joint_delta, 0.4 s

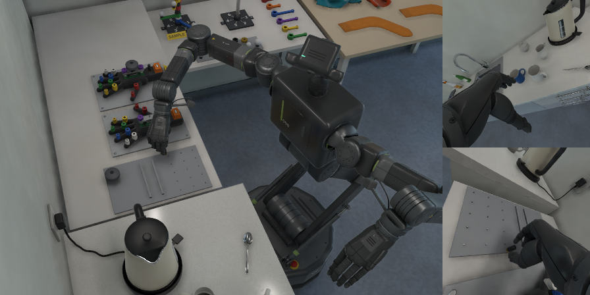R joints 79 73 -78 111 92 -50 -12, 463 -272 891, 2 3 -100, 69 72 3, 11, tips 15 28 124, 15 66 125, 6 43 74, -10 41 66, -21 39 59. L joints 33 105 11 95 105 -91 8, 352 503 1199, 0 0 -100, -100 0 0, 96, tips 15 12 123, 21 -106 124, 4 -106 125, -13 -107 122, -28 -104 102. Torso joints 241. Base. Camera 914 705 2250, -37 -50 -78, -83 55 4

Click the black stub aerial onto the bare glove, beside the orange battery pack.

R483498493498488520497501t500500500i500500500m500500500r500500500l500500500 B500500500
